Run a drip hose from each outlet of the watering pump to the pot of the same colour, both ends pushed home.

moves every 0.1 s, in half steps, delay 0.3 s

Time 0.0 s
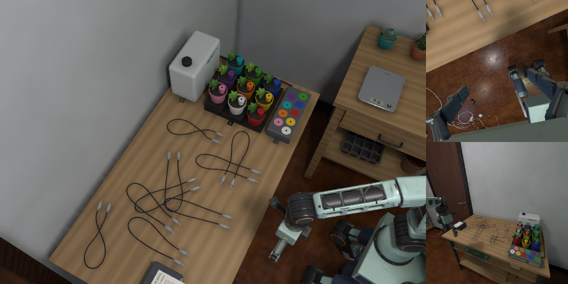C560 R559818346500600500557500582138e645735353

hold
B503501501
B512503504
B525506507
B538510511
B547512514
B555514517
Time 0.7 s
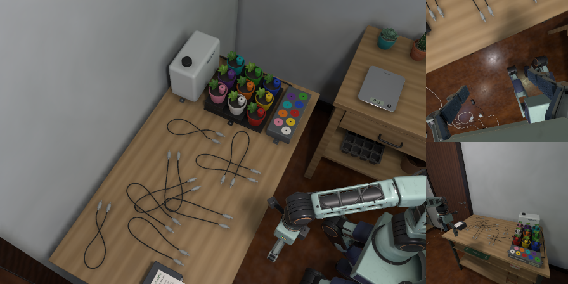C560 R556818346500600500557500582138e644735353

B559516518
B562517518
B561516518
B557515518
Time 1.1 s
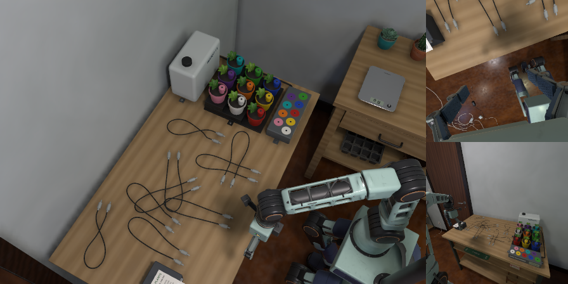C560 R536818349500600500553500585138e625735359

B552514516
B544512513
B535509510
B523506507
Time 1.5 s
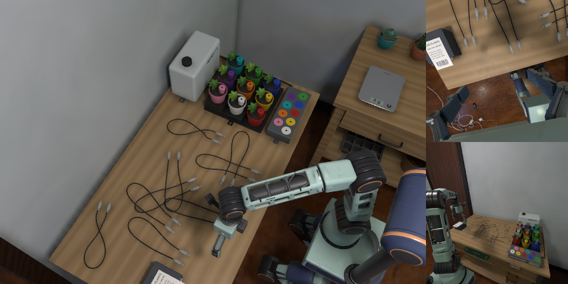C560 R511818350501600500548500588138e598735365

B510502503
hold
hold
hold
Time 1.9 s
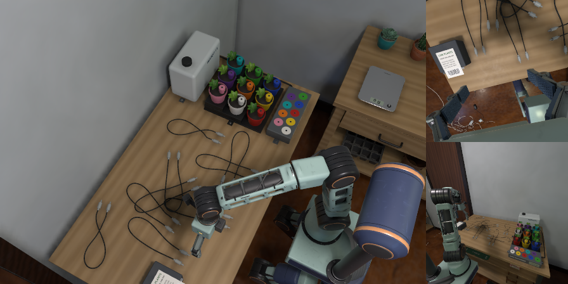C560 R497818350501600500546500589138e582736368

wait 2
R500498500
R500490500e500490500
R500478500e500478500
R500466500e500466500
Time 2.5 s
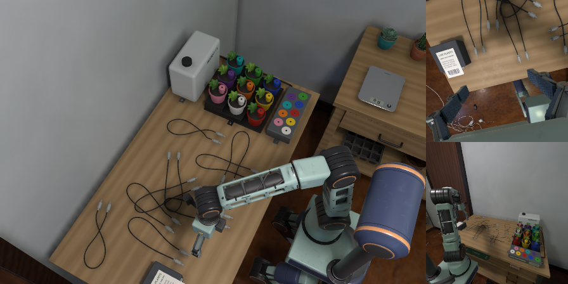C560 R498818350500600500546500589138e582735369

R500458500e500460500
R500448500e500458500
R500450500e500458500
R500458500e500460500
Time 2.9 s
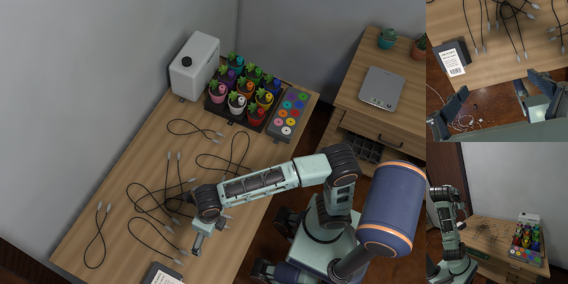C560 R498814350500600500546500589138e582731369

R500462500e500460500
R500460500e500460500
R500462500e500460500
R500462500e500460500
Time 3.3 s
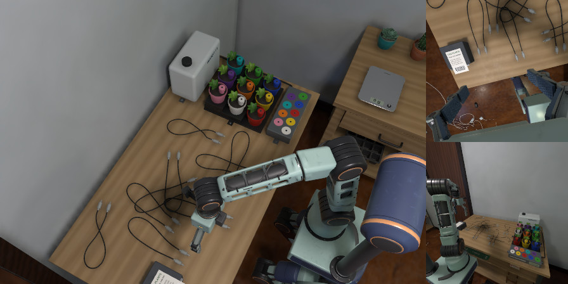C560 R498803350500600500546500589138e582722369

R500462500e500460500
R500460500e500460500
R500460500e500458500
R500460500e500458500
